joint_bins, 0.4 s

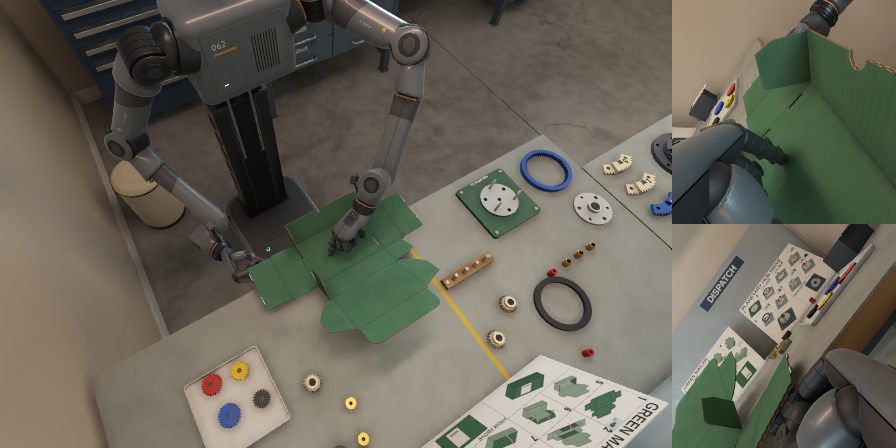R joints -15 34 -33 86 34 35 82, 479 -220 860, 56 83 3, 83 -56 0, 0, tips 23 44 81, 24 47 124, 6 44 75, -13 41 66. L joints 77 44 -117 84 -6 8 66, 561 23 877, 25 -1 -97, -8 100 -3, 67, tips 17 10 122, 29 -102 125, 6 -44 75, -13 -40 67. Torso joints 761. Base. Camera 929 -283 1892, -39 27 -88, 55 83 2

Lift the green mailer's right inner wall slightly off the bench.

95 110 166 199 116 40 94 0 128 128 128 128 128 128 128 128 128 128 128 128 128 128 128 128 128 128 128 137 128 128 128 128 128 128 128 128 128 128 128 128 128 128 128 128
